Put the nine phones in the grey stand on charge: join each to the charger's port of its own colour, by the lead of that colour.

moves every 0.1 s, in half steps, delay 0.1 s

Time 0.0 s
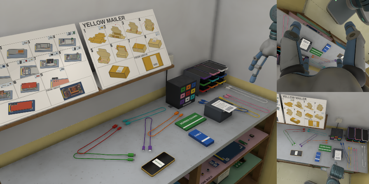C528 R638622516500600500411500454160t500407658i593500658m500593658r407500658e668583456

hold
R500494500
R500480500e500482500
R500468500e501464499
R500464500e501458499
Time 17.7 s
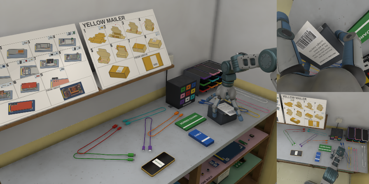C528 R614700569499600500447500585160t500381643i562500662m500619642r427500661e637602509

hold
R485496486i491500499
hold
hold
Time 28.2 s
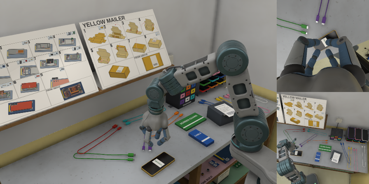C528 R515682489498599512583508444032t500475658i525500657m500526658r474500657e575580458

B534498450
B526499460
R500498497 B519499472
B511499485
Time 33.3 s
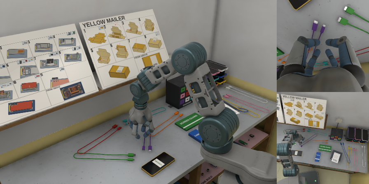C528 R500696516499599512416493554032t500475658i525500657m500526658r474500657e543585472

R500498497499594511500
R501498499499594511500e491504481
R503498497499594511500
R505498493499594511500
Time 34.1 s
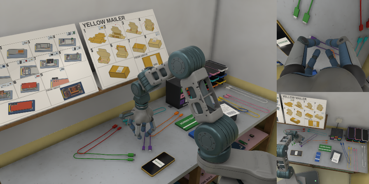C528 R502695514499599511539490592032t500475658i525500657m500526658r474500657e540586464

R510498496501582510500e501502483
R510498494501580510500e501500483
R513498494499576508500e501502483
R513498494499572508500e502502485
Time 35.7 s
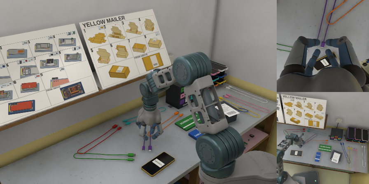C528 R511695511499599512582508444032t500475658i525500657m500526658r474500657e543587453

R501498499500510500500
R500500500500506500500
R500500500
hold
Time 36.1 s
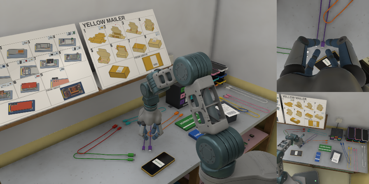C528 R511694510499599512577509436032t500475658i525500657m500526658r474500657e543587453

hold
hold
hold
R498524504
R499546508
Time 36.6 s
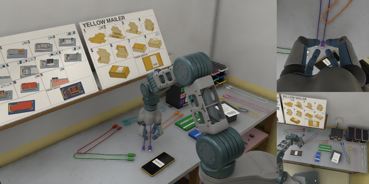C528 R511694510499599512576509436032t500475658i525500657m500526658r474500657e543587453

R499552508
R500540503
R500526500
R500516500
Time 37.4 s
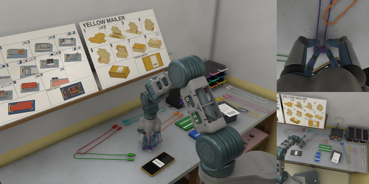C528 R511706512499599512577509436032t500475658i525500657m500526658r474500657e540592459

hold
hold
R501502501
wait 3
R500502500
hold
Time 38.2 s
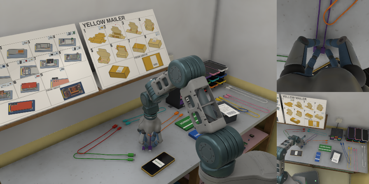C528 R511707512499599512576509436032t500475658i525500657m500526658r474500657e540592459

R500502500
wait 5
R499500499
hold
hold
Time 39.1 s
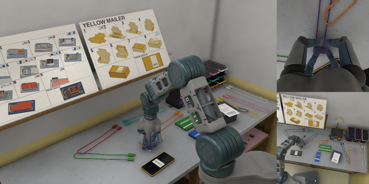C528 R511707512499599512576509436032t500475658i525500657m500526658r474500657e539592460

hold
hold
R500502500
hold
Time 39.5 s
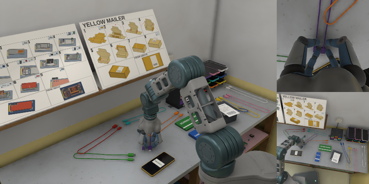C528 R511707512499599512577509436032t500475658i525500657m500526658r475500657e539592459

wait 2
R500502500
hold
R500502500
hold
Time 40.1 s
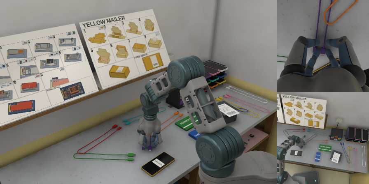C528 R511708512499599512577509436032t500475658i525500657m500526658r475500657e539592460

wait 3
R500502500
R500504500
R500504500
R500504500
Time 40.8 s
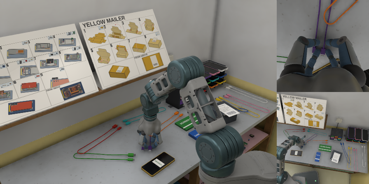C528 R511708512499599512577509436032t500475658i525500657m500526658r475500657e539593460

R500504500
R500504500
hold
R500500500
hold
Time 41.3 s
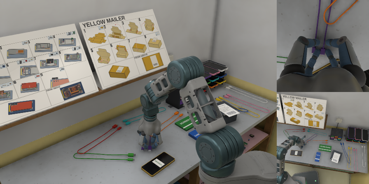C528 R511709511499599512577509436031t500475658i525500657m500525657r475500657e539593460

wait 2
Rm500501500
hold
Rr509500501
Rm500491501r512500498
Rm500488499r512500498
Rr515500496
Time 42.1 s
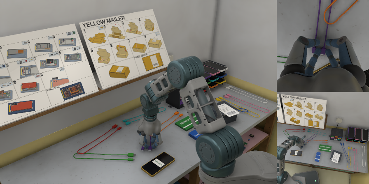C528 R511708511499599512577509436030t500475658i525500657m500524658r480500658e539593460

Rm500485496r515500495
Rm500484495
Rm500484494r512500495
hold
hold
Rr511501495
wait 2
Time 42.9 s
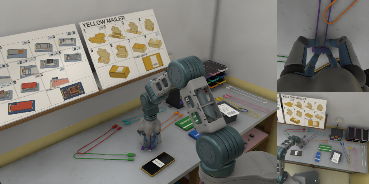C528 R511708511499599512577509436029t500475658i525500657m500522660r483500659e539593460

R500504500500488500500
R502500496500476500500
R502496493500470500500
R504492489500466500500
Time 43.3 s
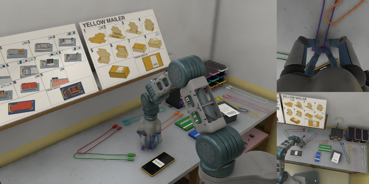C528 R511708511497599512583509445027t500475658i525500657m500521660r484500658e540592460

R504488489500462500500
R504486489500462500500
R505484490500462500500
R505484490500462500500
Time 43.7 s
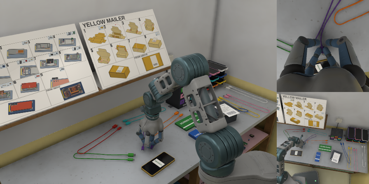C528 R512705508494599511595509469018t500475658i525500657m500512656r482500659e542590458

R506484489500462500500
R508486488500464500500
R509490489500464500500
R512496489500462500500
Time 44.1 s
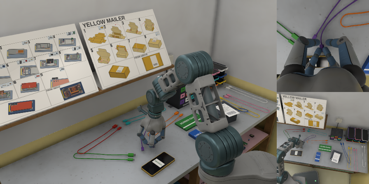C528 R513702506492599509600509497017t500475658i525500657m500511656r482500659e545587456

R513500488497462500500
R515500487497464500500
R519500486500464500500
R522500486500462500500
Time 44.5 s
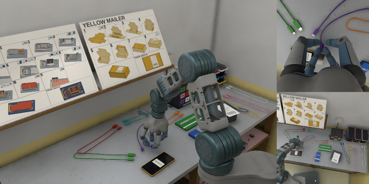C528 R516702503490599506597509524017t500475658i525500657m500511655r482500659e547585455

R523500487500462500500
R523500490500464500500
R517500493500464500500
R512500495499462499500
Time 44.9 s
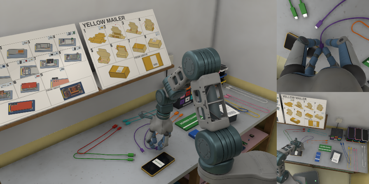C528 R521702500488599503586509550017t500475658i525500657m500511655r482500660e550583455

R509500498499462499500
R507500499499464501500
R508500501499464501500
R507500502500462500500
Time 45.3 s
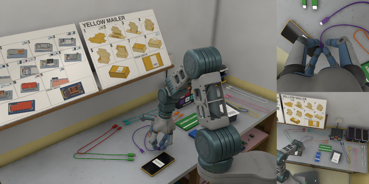C528 R523702500488599499569509572017t500475658i525500657m500511655r482500660e551583456

R507500502500462500500
R507500502500462500500
R508500503500464500500
R508500503500464500500
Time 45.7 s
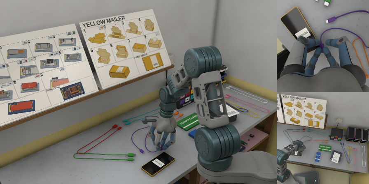C528 R524702500488599496546509588017t500475658i525500657m500511655r482500660e552583459

R510500502500462500500
R511500504500462500500
R512500508500464500500e501506507
R515500511499464499500
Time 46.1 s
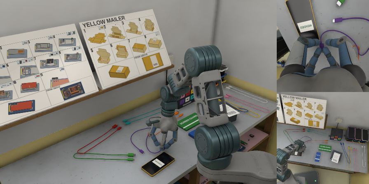C528 R527702501490599493520509598017t500475658i525500657m500511655r482500660e552583461

R519500515500464500500
R527500521500468500500
R538500531
R544500538500500500500
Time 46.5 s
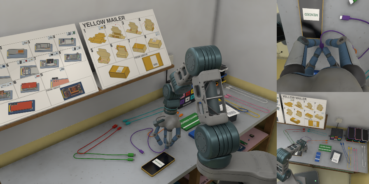C528 R531702505492599491496509600017t500475658i525500657m500511655r482500660e553584464

R551500543
R554500543
R553500544500496500500
R551500546500490500500
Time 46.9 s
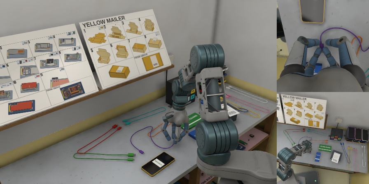C528 R542702513491599491497509600017t500475658i525500657m500511655r482500660e558585470

R552500547500484500500
R551500548501478499500
R545500548501474499500
R541500549500472500500
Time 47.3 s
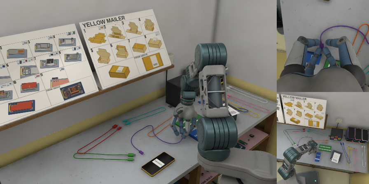C528 R554702525493599490481509598017t500475658i525500657m500511655r482500660e564587480

R539498551500480500500
R537500550500490500500
R534500550501486499500
R530500549501474499500
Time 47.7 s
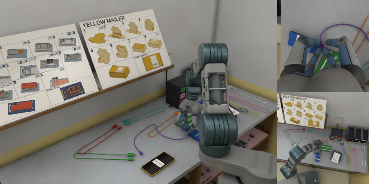C528 R562702534494599489471509595017t500475658i525500657m500511655r482500660e567589486

R523500541500466500500
R515500532500464500500
R510500526500464500500
R507500523501464499500
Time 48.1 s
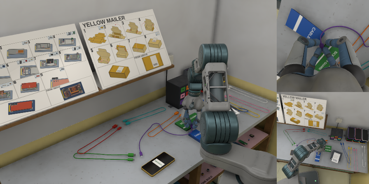C528 R566702542497599488448509585017t500475658i525500657m500511655r482500660e569592493

R506500522500462500500
R502500520500464500500
R500500518500474500500
R502500517501486499500
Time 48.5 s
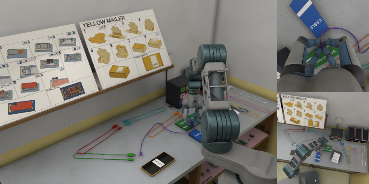C528 R567702547500599487428509569017t500475658i525500657m500511655r482500660e569594497

R502500520500500500500
R503502524500506500500
R501506523500492500500e498518515
R500510516500476500500
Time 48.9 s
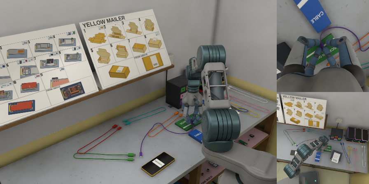C528 R568702552501599487426509567017t500475658i525500657m500511655r482500660e570595500

R498506507500480500500
hold
R501500501
hold
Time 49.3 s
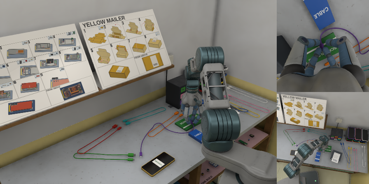C528 R568703553502599487419509558017t500475658i525500657m500511655r482500660e569598502

hold
R500502503500484500500
R500506506500468500500
R498508507500462500500
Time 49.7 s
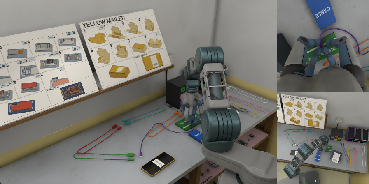C528 R568703554503599488415509552017t500475658i525500657m500511655r482500659e569598502

R497506505500462500500
R498506504500462500500
R497506505500462500500
R497506505500464500500
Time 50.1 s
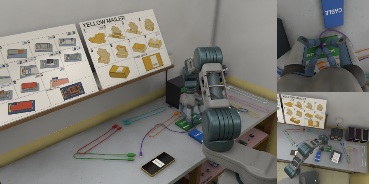C528 R567705555506599489404509526017t500475658i525500657m500511655r482500659e568598503

R497506505501466501500
R496508504501472501500
R497508503500480500500
R496508501500488500500
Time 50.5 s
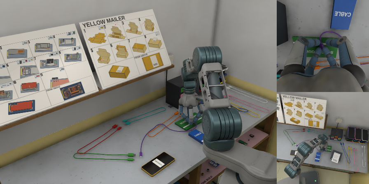C528 R567705556508599491400509504017t500475658i525500657m500511655r482500659e567598504

hold
hold
hold
hold
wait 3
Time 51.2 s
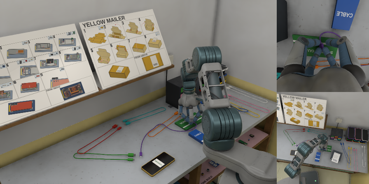C528 R567705556509599492400509500017t500475658i525500657m500511655r482500659e566598503

hold
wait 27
Rr511500495
R501506499m500498500r505500498
R501504499m500501500r499500500
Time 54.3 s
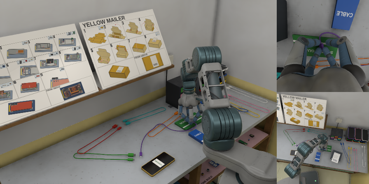C528 R567705556509599492400509500017t500475658i525500657m500511655r482500659e566598503

Rt500497500i503500500m500502500r498500500
R501502499m500504500r497500500
Rt500499500i501500500r497500500
R500498500t500501500i499500500
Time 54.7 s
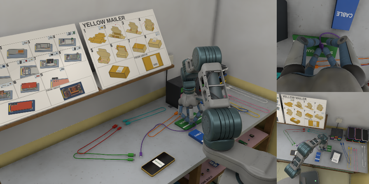C528 R567705556509599491400509500021t500472658i527500658m500513655r480500659e567598503

R500482500r498500500
R500466500r498500500
R500456500m500502500
R500456500m500508501r494500499
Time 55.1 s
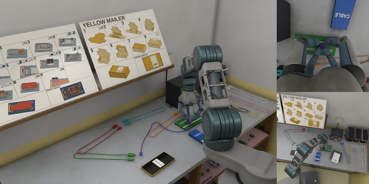C528 R567700556509599491400509501022t500474658i526500657m500515655r478500659e567596502

R500468500t500501500m500509502r496500499
R500482500m500508502r497500499
R500492500m500505501
hold
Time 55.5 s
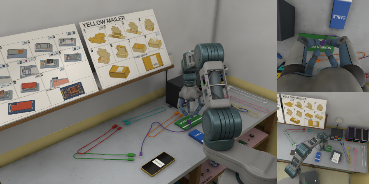C528 R567694556509599491400509501030t500474658i526500657m500523657r474500658e567593499

hold
Rr501500500
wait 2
R499500499499512499500
R499502499497526497500
R499502499496538496500
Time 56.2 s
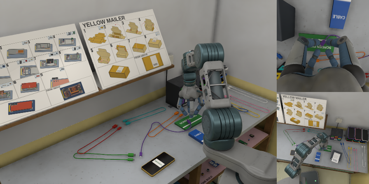C528 R567694556509599490400509504032t500475658i526500657m500525657r475500658e567593500

R500504497495546497500
R501502499493550498500
R501502499493552498500
R503502497493552498500
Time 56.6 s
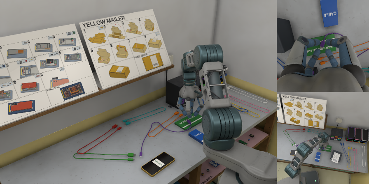C528 R566694555507598484407512534032t500475658i526500657m500525657r475500658e568596502

R502502496493550498500
R500502497493550498500
R500502497493550501500e515518508
R501504499493550501500
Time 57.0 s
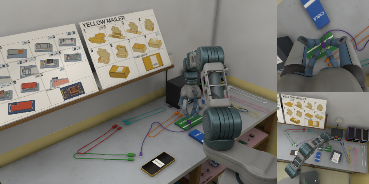C528 R567695554502597477427517566032t500475658i526500657m500525657r475500658e570598505

R503502497493552501500
R503502497494552502500
R503502495494552505500
R503502495494550505500
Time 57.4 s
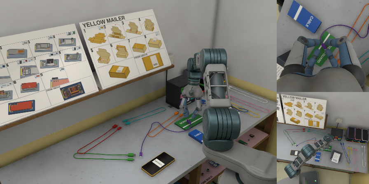C528 R567695554492596474456520587032t500475658i526500657m500525657r475500658e575601506

R503502497494550505500
R503502497494552505500
R502502496494552505500
R503502495495552507500
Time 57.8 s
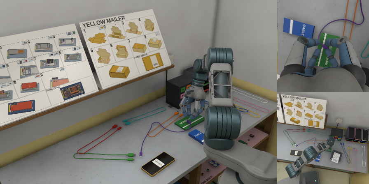C528 R567696553479595475490523597032t500475658i526500657m500525657r475500658e581600507

R500504494495552507500
R500502494495550507500
R502502496497550508500
R503502495498552507500
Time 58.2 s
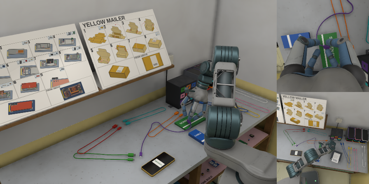C528 R566696552467593482526527593032t500475658i526500657m500525657r475500658e586598505

R502502493498550507500
R500502494498550507500
R502502496499550508500
R502502493501550507500
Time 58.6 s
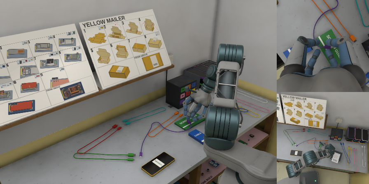C528 R566697551458591496557530577032t500475658i526500657m500525657r475500658e588595500

R501502492501550507500
R499502493501550507500
R500502494502550506500
R500502494502550506500
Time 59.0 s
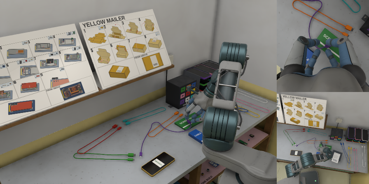C528 R566697551454588513579534551032t500475658i526500657m500525657r475500658e588591493

R499502493505550506500
R500502494505552506500
R499502493504552504500
R499502493504550504500e473492460
